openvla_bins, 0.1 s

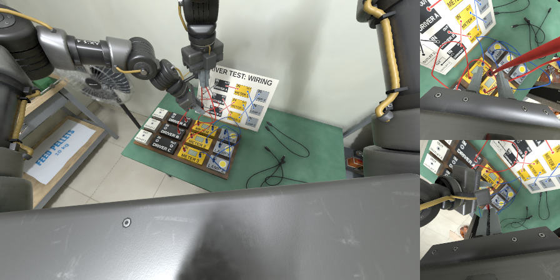R -20 -195 479, 0 48 87, 83 -48 27, 3. L -37 -138 614, 54 34 77, 15 86 -48, 30. Base. Camera 730, 0 -49 -87

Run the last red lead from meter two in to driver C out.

128 128 128 128 128 128 0 128 128 128 128 128 128 71 128 128 128
